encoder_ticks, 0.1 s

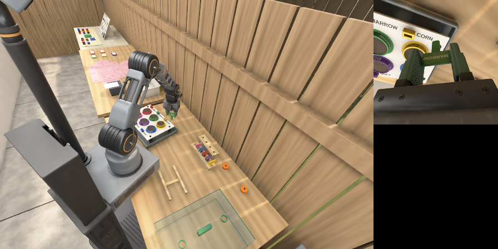R joints -12 37 103 -1 40 -5, 510 94 943, 0 -1 -100, 30 -95 1, 44. Torso joints 577. Base. Camera -200 -493 1691, 62 40 -67, 59 -80 6
1912,2474,3220,2042,2502,1992,44,577,0,0,2048

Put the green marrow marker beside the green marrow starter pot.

1836,2497,3158,2050,2538,2216,39,577,0,0,2048
